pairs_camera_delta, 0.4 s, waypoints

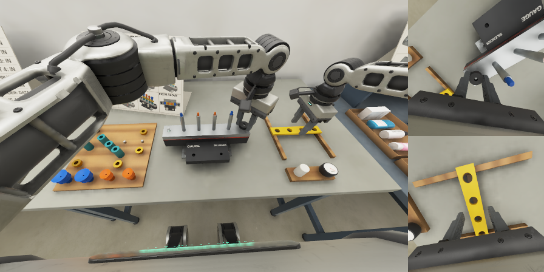R 365 -39 523, 0 61 79, -5 -79 61, 54. L 132 -39 446, 0 62 79, -72 -55 43, 28. Base. Head -3 52. Camera 426, 0 -61 -79

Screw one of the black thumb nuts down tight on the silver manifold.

R: position x=-1 y=+0 z=+1 rotation rx=-0.5 ry=+0.0 rz=+0.5 | L: position x=+1 y=+0 z=+0 rotation rx=+0.1 ry=+0.0 rz=-0.1 grip=+15 | base forward=+0 left=+0 turn_left=+0.0 | head pan=+0.0 tilt=-0.1
